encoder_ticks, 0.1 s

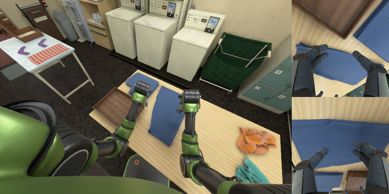R joints -13 10 117 -11 -89 -161, 545 -138 932, -1 6 -100, -99 16 2, 61, tips 0 -40 146, 12 39 147, -12 39 147. L joints -14 9 117 -12 -89 -161, 539 123 932, -2 -4 -100, 99 15 -2, 62, tips 0 40 145, 12 -39 146, -12 -39 146. Torso joints 608. Base. Head 14 54. Camera 114 7 1604, 56 15 -82, 25 -97 -1
1902,2158,3379,1917,1038,219,61,0,-40,146,12,39,147,-12,39,147,1893,2151,3385,1910,1037,222,62,0,40,145,12,-39,146,-12,-39,146,608,0,0,2048,2210,2668

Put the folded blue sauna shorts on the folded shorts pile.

1901,2151,3387,1911,1042,178,62,0,-40,146,12,39,147,-12,39,147,1892,2153,3385,1904,1041,183,62,0,40,145,12,-39,146,-12,-39,146,608,0,0,2048,2212,2667
